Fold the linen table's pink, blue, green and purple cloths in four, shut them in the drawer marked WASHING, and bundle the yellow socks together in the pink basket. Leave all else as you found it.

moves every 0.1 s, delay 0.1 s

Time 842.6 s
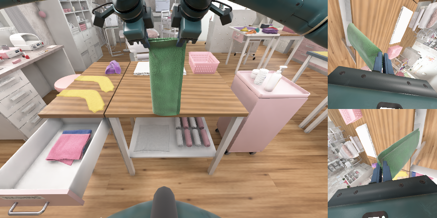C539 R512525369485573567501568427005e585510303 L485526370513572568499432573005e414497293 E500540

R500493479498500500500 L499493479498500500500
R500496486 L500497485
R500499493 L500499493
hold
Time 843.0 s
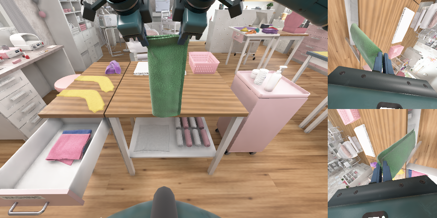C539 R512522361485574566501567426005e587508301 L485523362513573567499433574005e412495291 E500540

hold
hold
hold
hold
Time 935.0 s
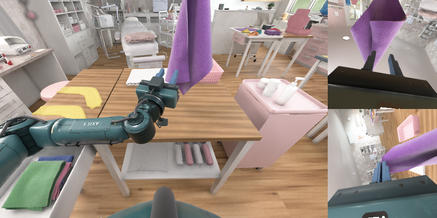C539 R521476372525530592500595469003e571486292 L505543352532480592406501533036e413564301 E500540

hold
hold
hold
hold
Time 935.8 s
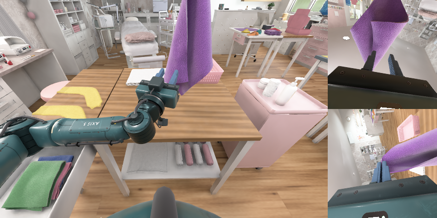C539 R521476372525530592500595469003e571486292 L505543352532480592406501533036e413564301 E500540

hold
hold
hold
hold
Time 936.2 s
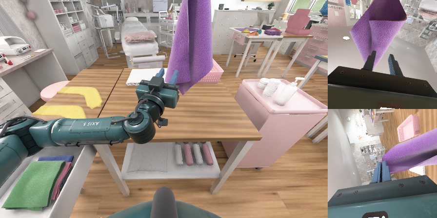C539 R521476372525530592500595469003e571486292 L505543352532480592406501533036e413564301 E500540

hold
hold
hold
hold
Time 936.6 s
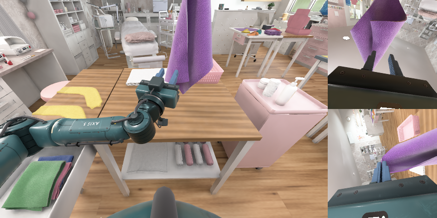C539 R521476372525530592500595469003e571486292 L505543352532480592406501533036e413564301 E500540

hold
hold
hold
hold
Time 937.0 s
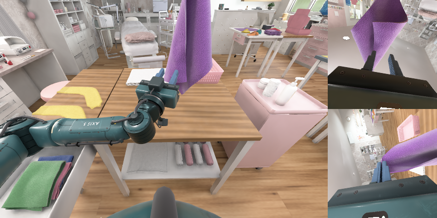C539 R521476372525530592500595469003e571486292 L505543352532480592406501533036e413564301 E500540

hold
hold
hold
hold
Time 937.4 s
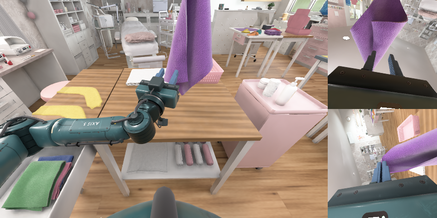C539 R521476372525530592500595469003e571486292 L505543352532480592406501533036e413564301 E500540

hold
hold
hold
R500499500501500502500 L500501500
R500499501501501505500 L499502500
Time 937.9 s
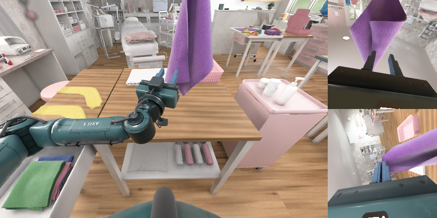C539 R521476372525530592500595469003e571486292 L505543352532480592406501533036e413564301 E500540

R500499501502502507500 L499503500
R499500501503502509500 L499503499
R499500500503502509500 L499504499501500500500
R500499501502503510500 L499504499
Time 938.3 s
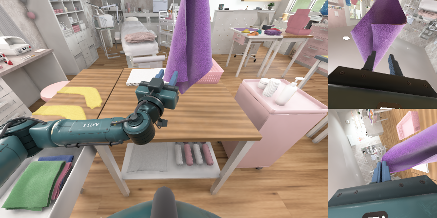C539 R521475373523530592488595472003e572487293 L505544352532479592406500533036e412565300 E500540

R500499501502503510500 L499504499500499500500
R499499501503503510500 L499504499500499500500
R499499501503503510500 L499504499
R499499501503503510500 L499504500
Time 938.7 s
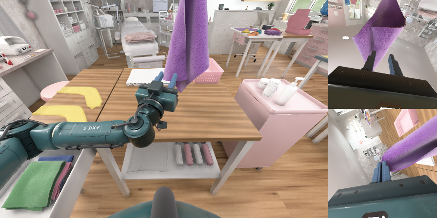C539 R521475373523531592473593476003e571488293 L505546352532479592405500532036e412566300 E500540

R499500501503502509500e500499499 L499503500
R500500501502502509500 L499503500500499500500
R500499500502503510500 L499504499
R499499500502503510500 L500504499501499500500
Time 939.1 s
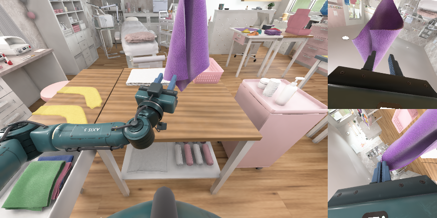C539 R521475373522531592460589480003e571488293 L504547351531479593405500532036e412567299 E500540

R499499501503502510500 L499504500
R500499501503502510500 L499503500
R500500501503503510500 L500503500
R499499501502503510500 L500504500
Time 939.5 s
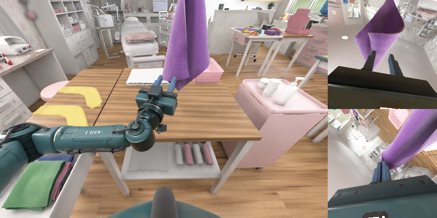C539 R520474374521531593446583484003e571489294 L504549351530478593405500531036e412568299 E500540

R499499501502503510500 L500504500
R500499501503503509500 L499503500500499500500
R499500501503503509500 L500503500e501499501
R499499501502503510500 L500503500501499500500
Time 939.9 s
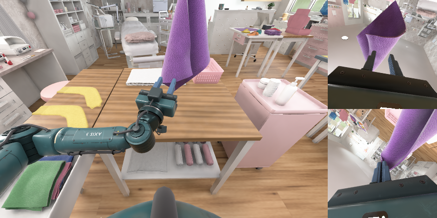C539 R520474374521531593435575490003e571490295 L504550351530478593405500530036e413569298 E500540

R499499501502503510500 L500503500
R499499501502503510500 L500504500
R499500501502503510500 L500503500500499500500
R500500501502503509500 L500503500
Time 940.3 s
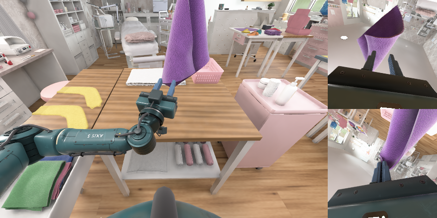C539 R520474375520532593424564495003e570491296 L504552351529477593404500530036e413569298 E500540

R500499501502503509500 L500504500
R499499501502503510500 L500504501500499500500
R499499501502503510500 L500504501
R500499501502503510500 L500503500
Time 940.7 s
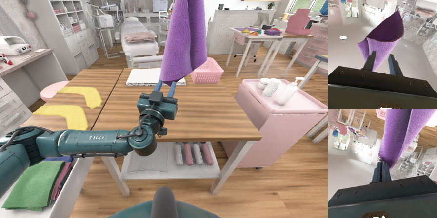C539 R519474375520532593415553500003e569492297 L504553352528477593404500528036e414571298 E500540

R500499501502503510500e499499499 L500503500501499499500
R499500501502503510500 L500503501
R499499501502503510500 L500503501500499500500
R499499501501503510500 L500503501
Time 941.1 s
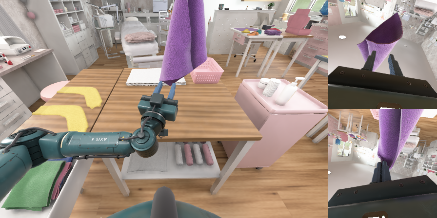C539 R519473376519533593408540505003e568492297 L504554352526476593404500527036e414572298 E500540

R499499501501503509500 L500503501500499500500
R499500501502503509500 L500503501
R500500501502503510500 L500503501
R500499501502503509500 L500503501500499500500
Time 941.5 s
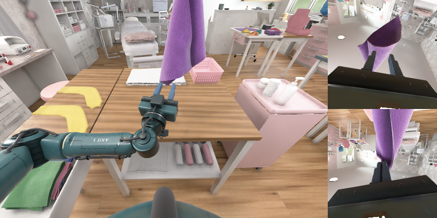C539 R519473376518534592404526509003e568492297 L504556352525476594403500526036e415572298 E500540

R500499501501503507500 L500503501
R499500500501502505500
R500500500501501503500 L500501500
hold
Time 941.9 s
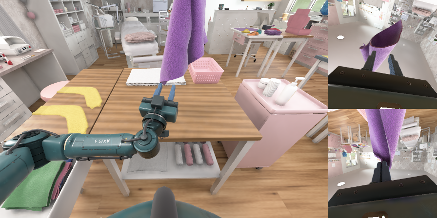C539 R519473376518534592402517513003e567493298 L504556353524476594403500525036e415573298 E500540

hold
hold
hold
hold
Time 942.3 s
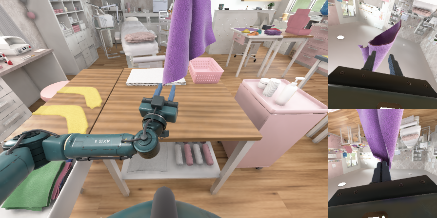C539 R519473376518534592402517513003e567493298 L504557352524476594403500525036e415573298 E500540

hold
hold
hold
hold
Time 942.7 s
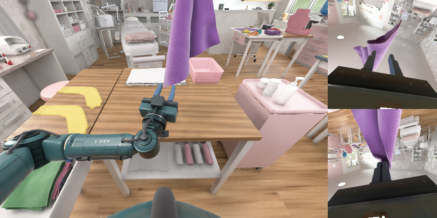C539 R519473376518534592402517513003e567493298 L504557352524476594403500525036e415573298 E500540

hold
hold
hold
hold
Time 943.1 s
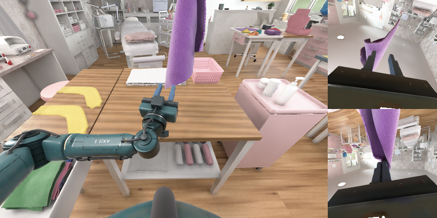C539 R519473376518534592402517513003e567493298 L504557352524476594403500525036e415573298 E500540

hold
hold
hold
hold
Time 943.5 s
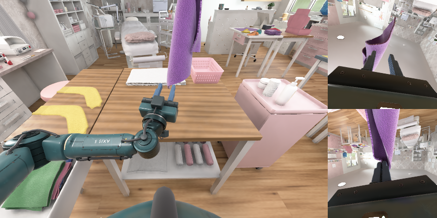C539 R519473376518534592402517513003e567493298 L504557352524476594403500525036e415573298 E500540

hold
hold
hold
hold
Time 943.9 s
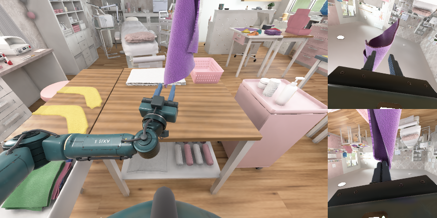C539 R519473376518534592402517513003e567493298 L504557352524476594403500525036e415573298 E500540

hold
hold
hold
hold
